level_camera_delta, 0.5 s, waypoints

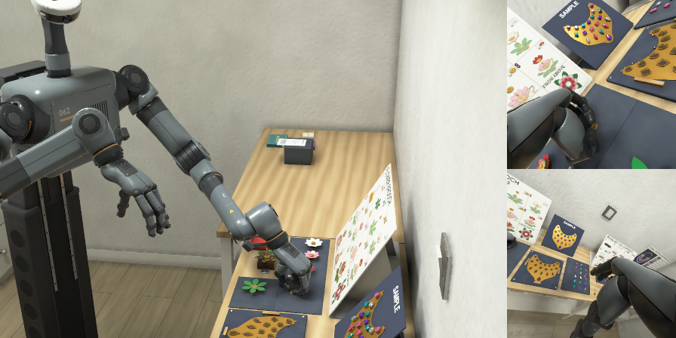R -251 611 1215, 0 100 0, 84 0 -55, 96, tips 17 -13 122, 29 106 123, 6 107 125, -18 107 121. L 92 966 1460, 0 100 1, -86 -1 51, 0, tips 17 -33 108, 25 -55 110, 6 -44 69, -13 -41 61. Base. Camera 967, -1 38 92, 100 2 0

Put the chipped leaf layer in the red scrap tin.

R500500501 L500500500500499500512t500508499i501489499m500500504r500500504 B500500500
